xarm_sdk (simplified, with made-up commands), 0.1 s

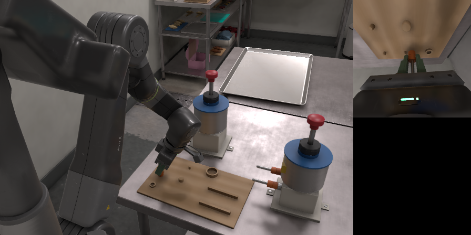R 390 -264 41, 27 31 -91, -76 65 0, 19. Base. Camera -424 -85 791, 80 -24 -55, -31 -95 -4
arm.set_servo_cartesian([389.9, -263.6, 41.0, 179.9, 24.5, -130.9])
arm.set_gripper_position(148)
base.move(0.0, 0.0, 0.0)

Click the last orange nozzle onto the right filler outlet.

arm.set_servo_cartesian([391.6, -264.2, 61.7, 179.6, 21.2, -131.0])
arm.set_gripper_position(78)
